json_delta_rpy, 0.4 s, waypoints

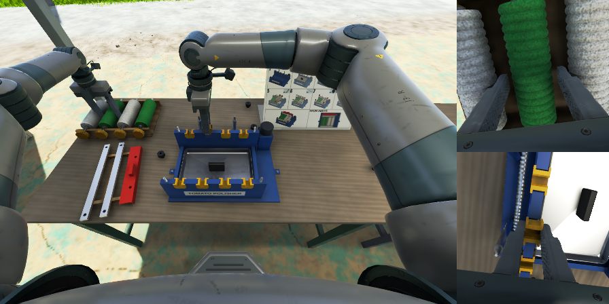R 581 81 131, -2 0 -100, -100 0 2, 22. L 755 559 39, 0 0 -100, 4 -100 0, 70. Base. Head 0 52. Camera 132 3 567, 61 0 -79, 0 -100 0

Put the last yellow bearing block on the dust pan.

{"right": {"position": {"x": 0.3, "y": 0.0, "z": -22.8}, "rotation": {"roll": 0.3, "pitch": 0.4, "yaw": 0.0}, "grip": 0.00}, "left": {"position": {"x": -0.1, "y": 0.0, "z": -0.4}, "rotation": {"roll": 0.0, "pitch": 0.1, "yaw": 0.0}}, "base": {"forward": 0.0, "left": 0.1, "turn_left": 0.0}, "head": {"pan": 0.1, "tilt": 0.0}}
